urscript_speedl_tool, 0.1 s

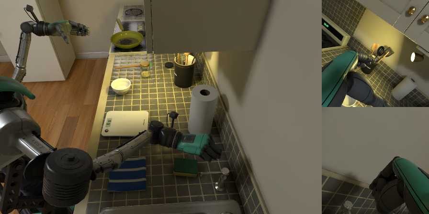R 179 618 425, 71 66 -26, 60 -75 -27, 0, tips 21 44 80, 18 46 124, 6 44 75, -10 40 66, -22 39 60. L -386 442 966, 80 29 -53, -58 12 -81, 96, tips 15 12 123, 21 -106 124, 4 -106 125, -13 -107 122, -28 -104 102. Camera 822, -1 68 73, 100 1 0

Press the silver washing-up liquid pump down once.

speedl(in_tool([0.031, -0.044, 0.185, 0.00, 0.00, 0.00]), a=5) # right
rq_move(255) # right
set_thumb([0.000, 0.000, 0.000]) # right
set_index([0.000, 0.000, 0.000]) # right
set_middle([0.000, 0.000, 0.000]) # right
set_ring([0.000, 0.000, 0.000]) # right
set_little([0.000, 0.000, 0.000]) # right
speedl(in_tool([0.000, 0.000, 0.000, 0.00, 0.00, 0.00]), a=5) # left
rq_move(0) # left
set_thumb([0.000, 0.000, 0.000]) # left
set_index([0.000, 0.000, 0.000]) # left
set_middle([0.000, 0.000, 0.000]) # left
set_ring([0.000, 0.000, 0.000]) # left
set_little([0.000, 0.000, 0.000]) # left
